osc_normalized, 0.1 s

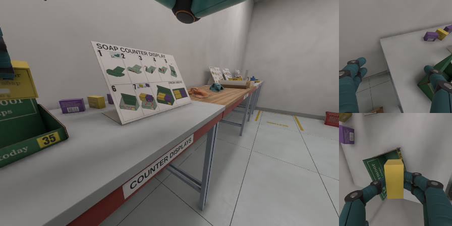R 483 46 174, 34 13 -93, -91 -22 -36, 30, tips 0 -25 145, 12 22 146, -12 21 147. L 555 301 200, 75 -15 -65, -19 -98 1, 120, tips 0 69 145, 12 -68 147, -12 -68 146. Base. Head -37 19. Camera 177 -56 159, 75 -57 -32, -60 -80 0

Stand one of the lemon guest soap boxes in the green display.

[0.012, 0.091, -0.038, -0.009, -0.023, 0.096, 0.77, 0.000, 0.000, 0.000, 0.000, 0.000, 0.000, 0.000, 0.000, 0.000, 0.000, 0.000, 0.000, 0.000, 0.000, 0.000, -0.90, 0.000, 0.000, 0.000, 0.000, 0.000, 0.000, 0.000, 0.000, 0.000, 0.000, 0.000, 0.000, 0.000, 0.000]
